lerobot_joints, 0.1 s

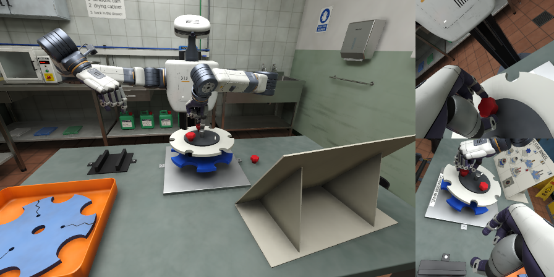R joints 106 65 -87 89 129 -86 -38, 495 -300 227, -16 6 -99, 33 94 0, 26, tips 15 19 124, 15 76 126, 6 43 74, -10 40 66, -22 39 60. L joints 95 12 -85 76 129 -107 -102, 456 2 139, 1 0 -100, 99 10 1, 17, tips 16 -25 124, 15 -69 125, 7 -45 63, -10 -43 56, -22 -42 51. Torso joints 619. Base. Camera 1157 -86 420, -89 15 -44, 15 99 3
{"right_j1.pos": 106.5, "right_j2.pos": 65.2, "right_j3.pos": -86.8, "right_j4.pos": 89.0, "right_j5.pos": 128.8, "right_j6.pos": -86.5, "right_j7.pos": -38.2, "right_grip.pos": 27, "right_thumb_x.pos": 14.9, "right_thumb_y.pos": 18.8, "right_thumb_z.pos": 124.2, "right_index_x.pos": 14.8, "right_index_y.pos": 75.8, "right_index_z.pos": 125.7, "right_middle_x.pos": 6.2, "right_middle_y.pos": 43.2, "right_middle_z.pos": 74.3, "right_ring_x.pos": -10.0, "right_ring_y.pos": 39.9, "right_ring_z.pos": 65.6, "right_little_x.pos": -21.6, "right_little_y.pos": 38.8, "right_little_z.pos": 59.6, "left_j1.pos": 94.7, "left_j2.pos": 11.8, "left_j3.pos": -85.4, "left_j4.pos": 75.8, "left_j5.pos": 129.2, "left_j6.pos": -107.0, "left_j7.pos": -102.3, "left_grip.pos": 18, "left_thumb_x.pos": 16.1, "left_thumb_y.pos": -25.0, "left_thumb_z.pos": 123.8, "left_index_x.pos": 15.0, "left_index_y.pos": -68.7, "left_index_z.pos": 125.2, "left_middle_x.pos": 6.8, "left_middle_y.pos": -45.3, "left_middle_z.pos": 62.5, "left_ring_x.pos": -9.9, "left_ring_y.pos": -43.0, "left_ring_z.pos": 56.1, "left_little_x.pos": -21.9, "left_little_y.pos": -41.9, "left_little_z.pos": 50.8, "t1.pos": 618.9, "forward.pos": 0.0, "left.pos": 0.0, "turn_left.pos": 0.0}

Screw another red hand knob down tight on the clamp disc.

{"right_j1.pos": 106.4, "right_j2.pos": 65.3, "right_j3.pos": -86.8, "right_j4.pos": 88.9, "right_j5.pos": 128.9, "right_j6.pos": -86.5, "right_j7.pos": -38.3, "right_grip.pos": 27, "right_thumb_x.pos": 14.7, "right_thumb_y.pos": 18.5, "right_thumb_z.pos": 125.0, "right_index_x.pos": 14.8, "right_index_y.pos": 75.7, "right_index_z.pos": 125.7, "right_middle_x.pos": 6.2, "right_middle_y.pos": 43.1, "right_middle_z.pos": 74.4, "right_ring_x.pos": -10.0, "right_ring_y.pos": 40.0, "right_ring_z.pos": 65.2, "right_little_x.pos": -21.0, "right_little_y.pos": 38.9, "right_little_z.pos": 59.4, "left_j1.pos": 94.9, "left_j2.pos": 11.3, "left_j3.pos": -85.5, "left_j4.pos": 75.3, "left_j5.pos": 129.3, "left_j6.pos": -107.2, "left_j7.pos": -102.2, "left_grip.pos": 2, "left_thumb_x.pos": 13.2, "left_thumb_y.pos": -39.5, "left_thumb_z.pos": 120.0, "left_index_x.pos": 17.4, "left_index_y.pos": -51.2, "left_index_z.pos": 120.3, "left_middle_x.pos": 6.8, "left_middle_y.pos": -44.5, "left_middle_z.pos": 63.1, "left_ring_x.pos": -10.2, "left_ring_y.pos": -42.5, "left_ring_z.pos": 55.9, "left_little_x.pos": -21.4, "left_little_y.pos": -41.5, "left_little_z.pos": 51.1, "t1.pos": 619.1, "forward.pos": 0.0, "left.pos": 0.1, "turn_left.pos": 0.0}
